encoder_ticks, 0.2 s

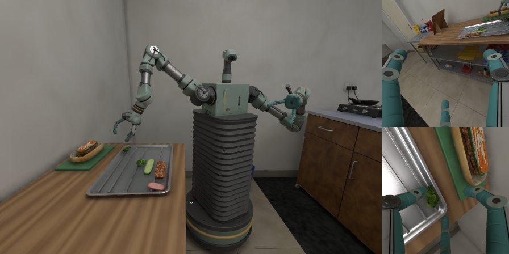R joints 28 141 -88 128 -130 47 -7, 15 -675 99, -16 -48 -86, -95 -16 26, 76, tips 0 -46 146, 40 23 147, -39 23 147. L joints 43 38 -14 131 -109 82 -114, 421 71 255, 24 -93 -27, -95 -28 12, 142, tips 0 82 147, 71 -41 147, -71 -41 147. Torso joints 273. Base. Camera 1025 -805 389, -85 46 -24, 47 88 1
2362,3651,1052,3507,563,2584,1965,76,0,-46,146,40,23,147,-39,23,147,2534,2476,1887,3536,805,2978,752,142,0,82,147,71,-41,147,-71,-41,147,273,0,0,2048

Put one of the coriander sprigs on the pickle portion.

2357,3614,1077,3544,528,2688,2068,76,0,-47,146,40,23,147,-40,23,147,2533,2476,1888,3537,805,2978,752,142,0,82,147,71,-41,147,-71,-41,147,273,0,0,2048
